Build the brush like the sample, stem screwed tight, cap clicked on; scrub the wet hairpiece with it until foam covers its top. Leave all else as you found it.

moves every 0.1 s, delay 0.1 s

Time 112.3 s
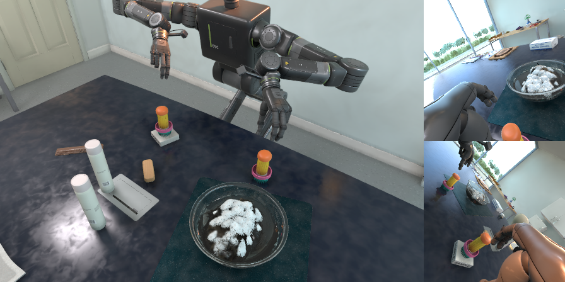C541 R453640520489591460525463410062t515508624i524585625m506586625r490540566l479539560e398599619 L545642430485591462464530588070t515496625i523410626m506411625r490460566l478461559e621619481

done
